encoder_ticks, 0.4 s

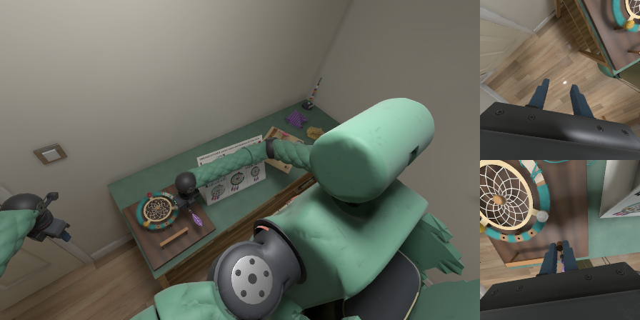R joints 51 16 -84 112 53 -98 87, 508 147 153, 0 0 -100, 8 -100 0, 12. L joints 100 87 -117 114 83 -73 -21, 585 595 286, 0 0 -100, -75 -66 0, 42. Torso joints 921. Base. Camera 62 371 1130, 43 -49 -76, -61 -78 16
2628,2231,1087,3323,2648,938,3038,12,3183,3035,714,3342,2993,1213,1812,42,921,0,0,2048

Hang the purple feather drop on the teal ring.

2639,2111,1085,3215,2643,932,3073,0,3184,3035,714,3344,2992,1211,1814,42,921,0,0,2048
